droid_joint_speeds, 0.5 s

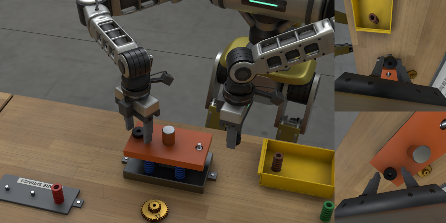R joints 85 43 -86 96 -94 91 75, 471 -196 116, 0 0 -100, 38 92 0, 58. L joints 117 14 -121 94 -63 67 157, 436 39 150, 0 0 -100, 100 0 0, 33. Torso joints 385. Base. Camera 1308 252 972, -70 -31 -64, -40 92 -1

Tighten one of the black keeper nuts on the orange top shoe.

[0.00, 0.00, 0.00, 0.01, 0.00, 0.00, -2.24, 0.47, 0.00, 0.00, 0.00, 0.00, 0.00, 0.00, 0.00, 0.79, 0.000, 0.000, 0.000, 0.000]
